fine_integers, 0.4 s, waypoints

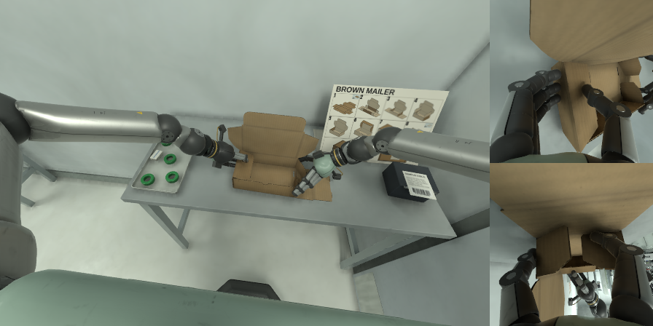R 563 -137 34, 2 70 -71, -100 5 3, 126, tips 0 -63 146, 23 37 147, 0 90 138, -23 99 132. L 584 83 63, 40 -52 -76, -30 -86 42, 32, tips 0 26 145, 23 -24 146, 0 -24 147, -23 -24 147. Base. Camera 129 9 617, 62 7 -78, 12 -99 0
56303,-13683,3428,-17074,18225,7334,12610,0,-6260,14638,2303,3747,14727,0,8995,13797,-2303,9943,13190,58367,8284,6302,25358,-2547,6576,3188,0,2554,14499,2303,-2418,14643,0,-2404,14677,-2303,-2400,14653,0,0,0

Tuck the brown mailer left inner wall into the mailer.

56002,-13642,2831,-17165,18206,7484,12610,0,-7362,14081,2303,3861,14785,0,8491,14115,-2303,9193,13799,59357,8056,5154,26799,-2259,9561,3100,0,2583,14531,2303,-2410,14638,0,-2393,14672,-2303,-2400,14648,14,14,4
